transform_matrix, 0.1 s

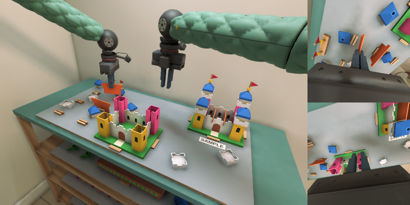R 790 73 193, 0 0 -100, 1 -100 0, 13. L 810 366 108, 0 0 -100, -96 -29 0, 2. Base. Camera 259 -134 441, 78 37 -51, 46 -89 5
right matrix: 1.000 0.014 -0.003 0.790 0.014 -1.000 0.004 0.073 -0.003 -0.004 -1.000 0.193; gripper: 0.013
left matrix: 0.288 -0.958 -0.002 0.810 -0.958 -0.288 -0.001 0.366 0.001 0.002 -1.000 0.108; gripper: 0.002
base: 0.000 0.000 0.000

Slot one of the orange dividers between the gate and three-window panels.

right matrix: 1.000 0.014 -0.002 0.790 0.014 -1.000 0.004 0.073 -0.002 -0.004 -1.000 0.193
left matrix: 0.426 -0.905 -0.006 0.791 -0.905 -0.426 0.000 0.338 -0.003 0.005 -1.000 0.157; gripper: 0.000
